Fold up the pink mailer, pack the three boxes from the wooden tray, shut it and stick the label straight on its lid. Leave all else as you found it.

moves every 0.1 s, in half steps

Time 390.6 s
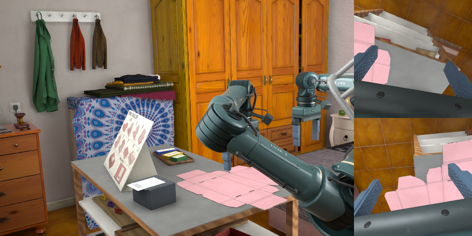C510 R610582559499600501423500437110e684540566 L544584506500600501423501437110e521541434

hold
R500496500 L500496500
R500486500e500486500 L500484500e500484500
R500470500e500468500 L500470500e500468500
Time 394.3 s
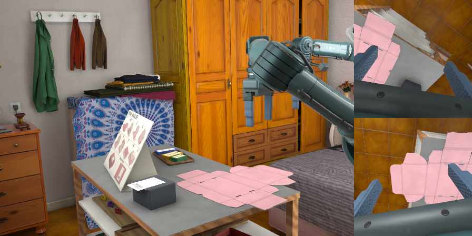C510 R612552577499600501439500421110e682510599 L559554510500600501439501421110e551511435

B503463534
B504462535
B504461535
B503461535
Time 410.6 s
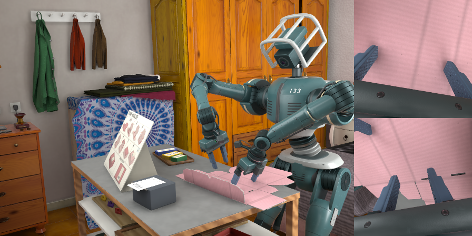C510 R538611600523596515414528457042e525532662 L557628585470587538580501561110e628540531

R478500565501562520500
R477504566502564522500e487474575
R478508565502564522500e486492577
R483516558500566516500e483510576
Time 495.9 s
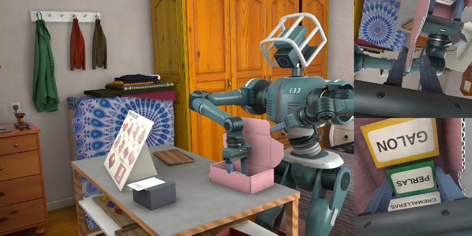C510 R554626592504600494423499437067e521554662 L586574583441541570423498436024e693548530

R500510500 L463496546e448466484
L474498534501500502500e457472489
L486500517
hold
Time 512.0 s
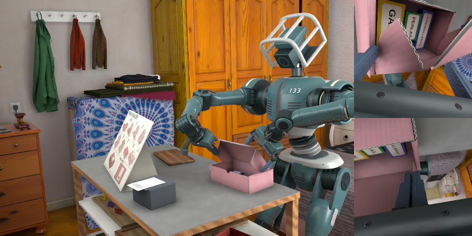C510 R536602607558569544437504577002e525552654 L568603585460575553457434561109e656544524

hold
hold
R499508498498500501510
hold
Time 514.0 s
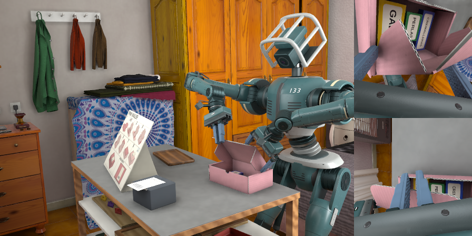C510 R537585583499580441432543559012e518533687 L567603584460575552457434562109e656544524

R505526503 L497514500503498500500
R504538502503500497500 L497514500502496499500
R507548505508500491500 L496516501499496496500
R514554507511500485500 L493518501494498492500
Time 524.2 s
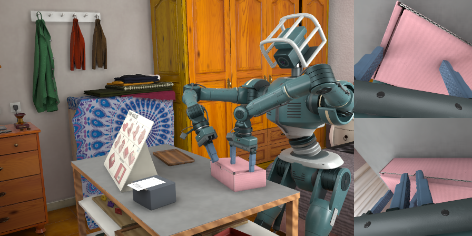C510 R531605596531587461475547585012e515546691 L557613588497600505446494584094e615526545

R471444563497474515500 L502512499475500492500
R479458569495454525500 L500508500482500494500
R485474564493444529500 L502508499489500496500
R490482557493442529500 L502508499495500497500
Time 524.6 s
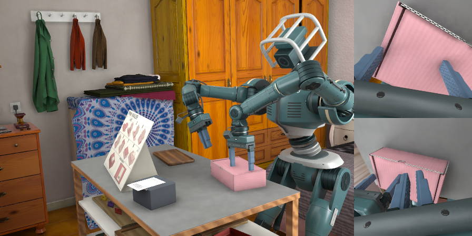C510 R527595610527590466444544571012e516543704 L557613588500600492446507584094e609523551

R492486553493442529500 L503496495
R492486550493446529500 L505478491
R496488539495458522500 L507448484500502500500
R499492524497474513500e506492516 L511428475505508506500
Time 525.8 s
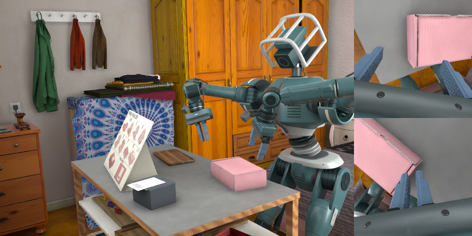C510 R525592622519594472412529536012e518542713 L566592567478594527493471595095e649531527

hold
L500502500
hold
hold
R501500502
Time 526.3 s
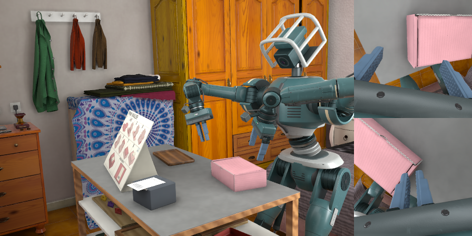C510 R525592622519594472412529536012e518542713 L566592567478594527493471595095e649532527

R503498500
R503498500
hold
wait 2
B500501499
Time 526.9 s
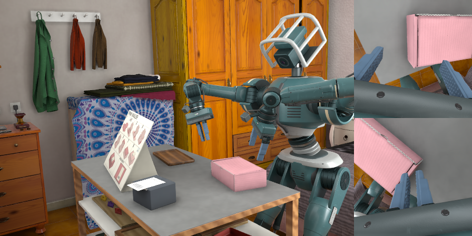C510 R525591622519594472412529536012e519542713 L566592567478594527493471595095e649532527

B499502497
B498505494
B498508491
R500500500 B497512488
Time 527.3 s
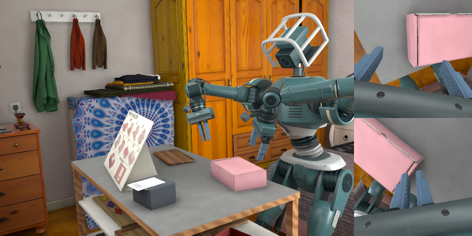C510 R527591623519594471412529538012e521542714 L566592567478594528495471595095e649532526

B496514486
B496517483
B495519480
B494521477
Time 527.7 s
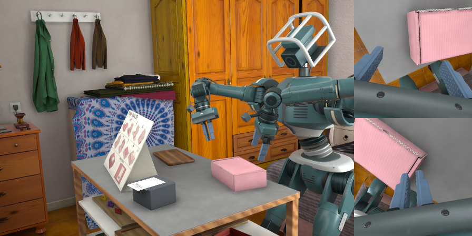C510 R531591624517594470415529543012e530542715 L568592566480594529500471596095e648531520

B494524475
B494526472
B493528470
B492530468
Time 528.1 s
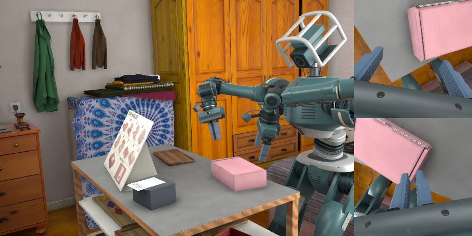C510 R539591626515594469419529550012e545542716 L569592564483594531509471595095e645532512

B492532467
B492534465
L499500498 B491535463
B491536462
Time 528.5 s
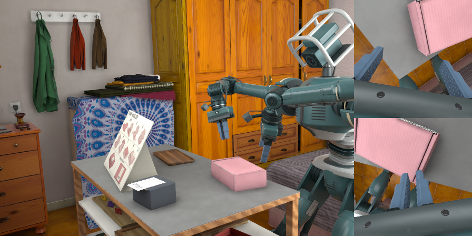C510 R548591626511594467425529559012e564542716 L572592562486594532519471594095e642532502

B491537461
B491538460
B491539459
B491540459
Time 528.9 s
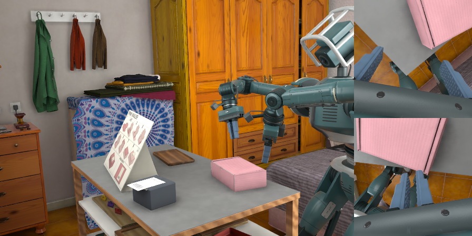C510 R558591626507594466433529568012e585542713 L574592559490594534531471591095e636531491

B490540458
B490539458
B491539459
B491539460
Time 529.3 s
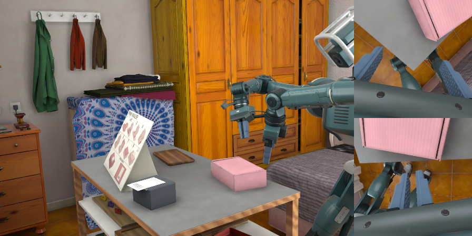C510 R569591624502594466442529576012e606542707 L576592556495594535542471586095e628531481

B491538460
B491537461
B491536462
B491535463
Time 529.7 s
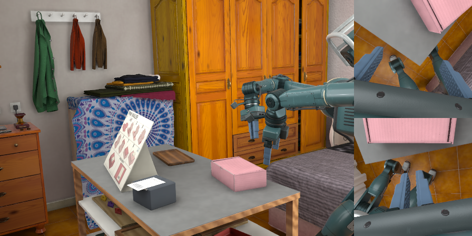C510 R578591622498594466452529582012e626542699 L577592553499594535552471580095e620531472

B491534464
B492532466
B493530468
B493528470
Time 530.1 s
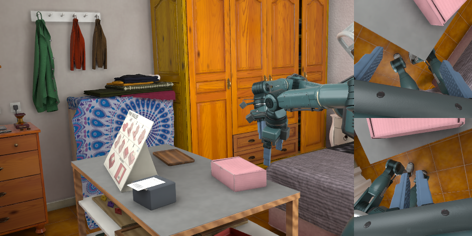C510 R586591618495594466460529587012e642542690 L578592550502594535560471574095e612531465

B493526473
B494524475
B495522477
B495519480
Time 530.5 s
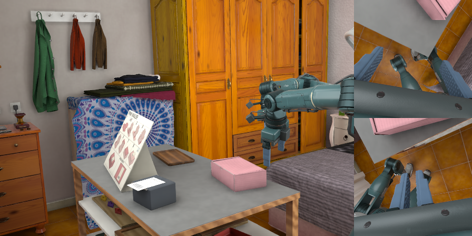C510 R592591615492594467467529590012e653542682 L578592548505594535565471570095e606531460

B495516483
B496514485
B497511488
B498508491
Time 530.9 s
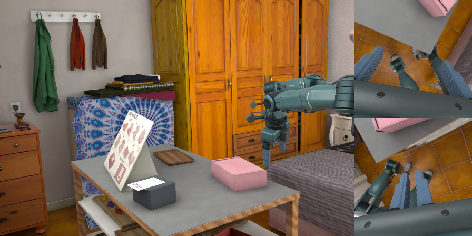C510 R595591613491594467471529591012e660542677 L579592547507594535568471567095e602532458

B498506494
hold
B500502498
B501503497
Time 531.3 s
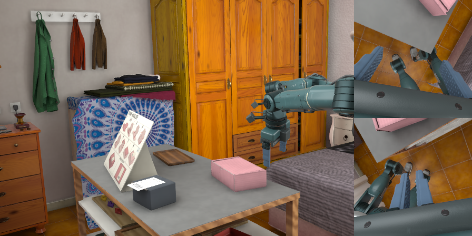C510 R596591613490594467472529591012e661542676 L579592547507594534569471566095e601532457

B501505494
B501508490
B501512487
B502515484
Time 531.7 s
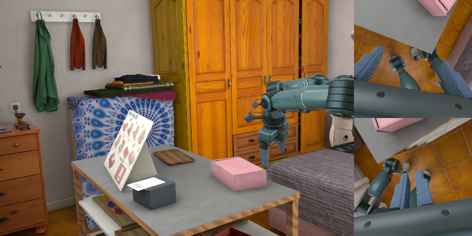C510 R596591612489594467475529592012e664542673 L577592546508594534571471564095e597532456

B502517481
B503519478
B503522475
B504524473
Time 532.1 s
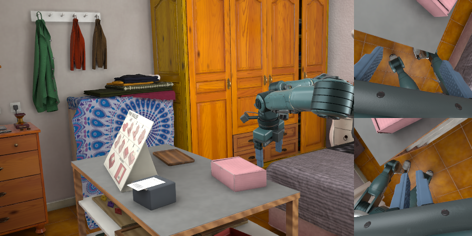C510 R598591611487594468482529594012e669542667 L574592546510594534576471559095e588531455

B504526471
B504528468
B504530466
B505532464
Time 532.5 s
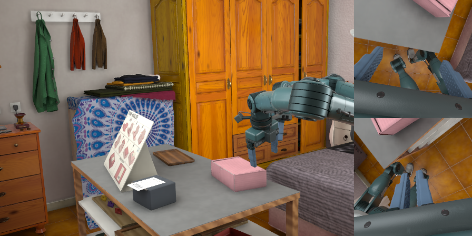C510 R599591608484594470491529595012e675542657 L569592546514594532581471551095e575531454

B505533462
B505535460
B506536460
B506537458
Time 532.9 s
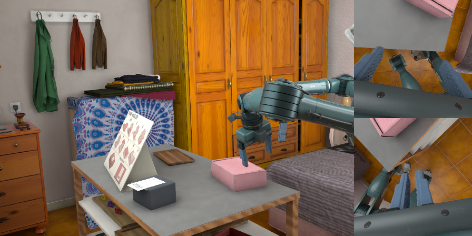C510 R601591604480594472503529596012e682542644 L563592546518594530587471540095e558531454

B506538457
B506538457
B506538456
B506539456
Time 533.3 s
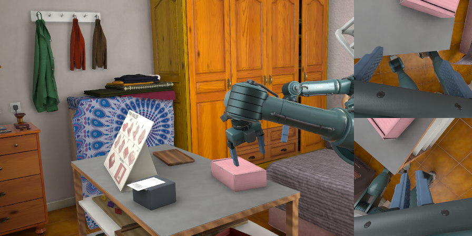C510 R602591600477594475516529594012e688542629 L557592548522594528591471528095e539531457

B507539456
B507539456
B506538457
B506537458
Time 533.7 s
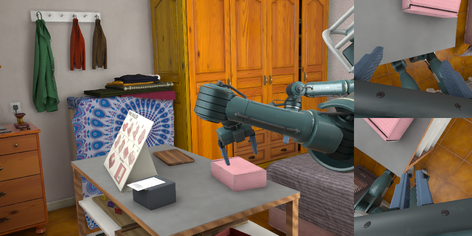C510 R603591596474594478528529591012e692542612 L551592550525594525594471516095e521532463

B506536459
B505536459
B505535461
B505533463
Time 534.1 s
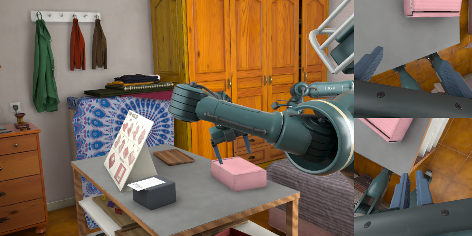C510 R603591591471594482539529587012e694542597 L546592553528594521595471504095e505532470

B505531464
B505529466
B504527469
B503526471
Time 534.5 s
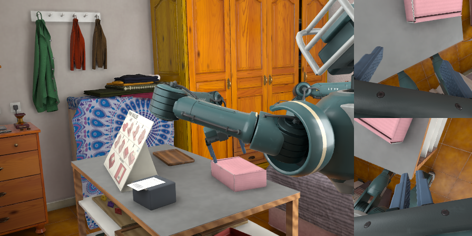C510 R603591588469594485548529583012e693542584 L542592556530594518595471494095e493531478

B503524474
B503521476
B503518479
B502516482
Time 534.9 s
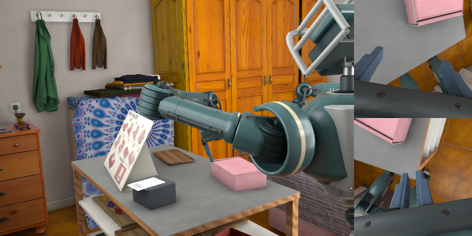C510 R602591586468594487554529579012e692542575 L540592558531594516595471488095e484532484

B502514485
B502511488
B501508491
B500505494
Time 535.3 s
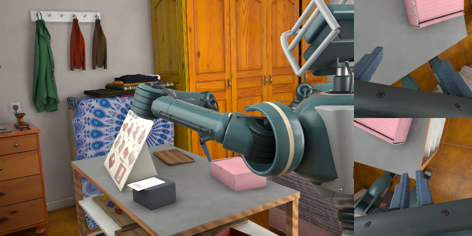C510 R602591585468594488556529577012e691542570 L538592559532594515594471484095e480532487

hold
hold
hold
R486500496504508499524 L485502497500496497460
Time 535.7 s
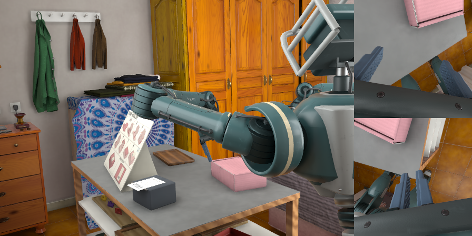C510 R602591585468594489557529577012e691542570 L538592559532594515594470484095e480532488

R468502490510518497500 L462504492499490493460
R439504483521534493500 L428506485500482487460
R414506475529548491500 L401508481499476483460
R402506469533556493500 L387510476498474478460
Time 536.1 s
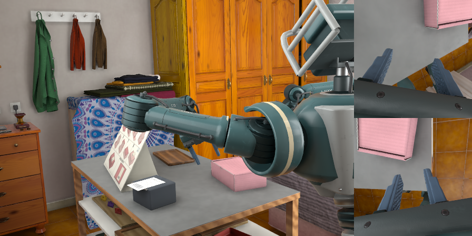C510 R587592580473595514578514561036e680536574 L520593556539590520592460499061e474538476

R399506469535558495500 L387512476498474478460
R414522475529550494500e348482514 L382510476499472480468e488530429
R435544481522540495500e371512508 L376510475498470478500e493524438
R461550488513524497500 L372512474497468477500
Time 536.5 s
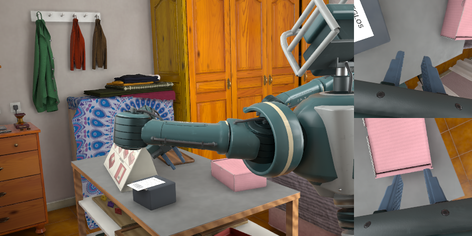C510 R570599575486591540594500533036e649531577 L493596550549583529582445519026e471545460

R486540496506508501500 L372514474497468477500
R500524500 L372510474499468477500
R503510500 L373510475499468477500
L388526478498472481500
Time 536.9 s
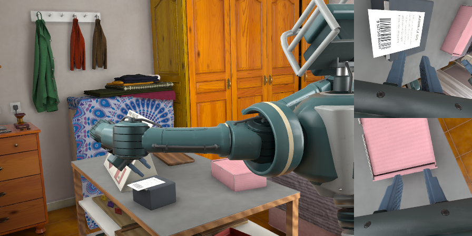C510 R569603575486590541595501531036e645534577 L465599544554574540564433537025e471550455

L415546485499480486500
L450552492499488493500
L482544497
L498528501500498500500
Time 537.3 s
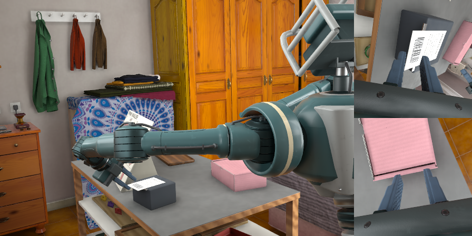C510 R569603575486590541595501531036e645534577 L456609542555571544557430542025e470554459

R500500500
hold
hold
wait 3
L500498500
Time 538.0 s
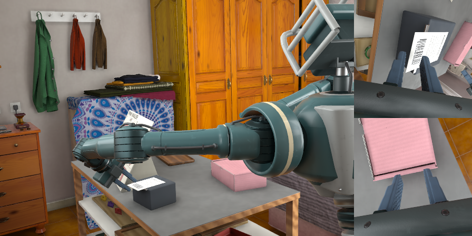C510 R569603575486590541595501531036e645534577 L456609542555571544557430543025e470554459

hold
hold
L505508506
L510516512e502498512
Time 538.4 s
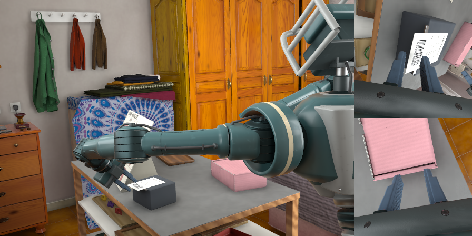C510 R569603575486590541595501531036e645534577 L456610543555571544557430543025e470554459

L517516517e501496514
L520510517499500498500
L515496511
L508482506500500500500
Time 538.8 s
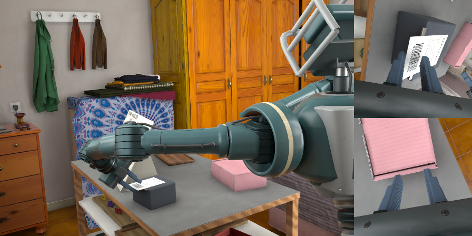C510 R569603575486590541595501531036e645534577 L459611546555571543557430543025e470554461

L507476505
L507478505
L505486503
hold
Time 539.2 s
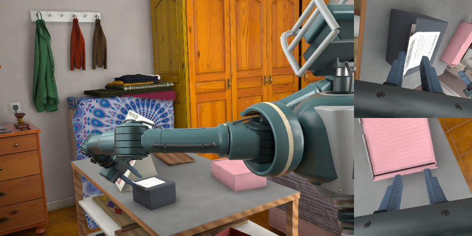C510 R569603575486590541595501531036e645534577 L460607546555571544557430543025e470552460

hold
hold
L500502500500500500475
hold
hold
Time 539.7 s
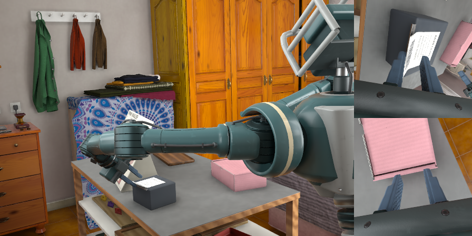C510 R569603575486590541595501531036e645534577 L460607546555571544557430543025e470552460

hold
hold
hold
hold
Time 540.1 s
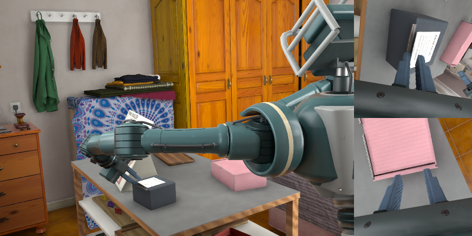C510 R569603575486590541595501531036e645534577 L460607546555571544557430543006e470552460

hold
hold
hold
hold
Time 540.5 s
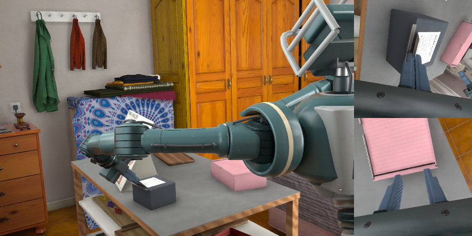C510 R569603575486590541595501531036e645534577 L460607546555571544557430543000e470552460

hold
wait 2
L503492503
L508480506
L512466508
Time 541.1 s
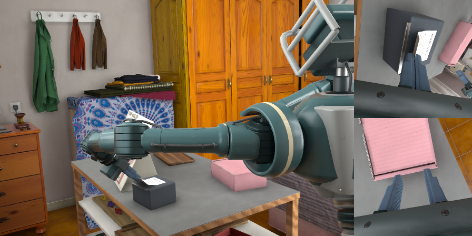C510 R569603575486590541595501531036e645534577 L461604547555571544557430543000e470552460

L513458510
L513442510
L513424510
L527424517502502499500
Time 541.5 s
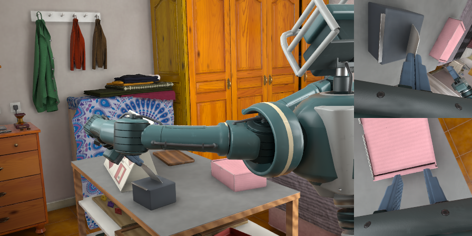C510 R569603575486590541595501531036e645534577 L464590549555571544557429543000e471549459

L550440529502504496500
L573466541502508493500
L588492550503510495500e501488530
L596508553505510493500e502490534
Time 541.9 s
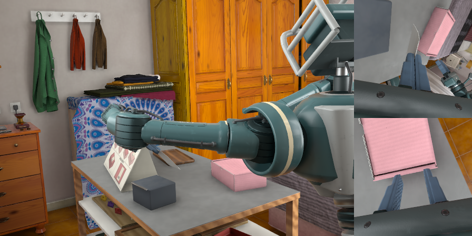C510 R569603575486590541595501531036e645534577 L481584559561568542556426537000e471546463

L597510555505510491500
L597512552504512492500
L597510552505512493500
L599510553504510492500
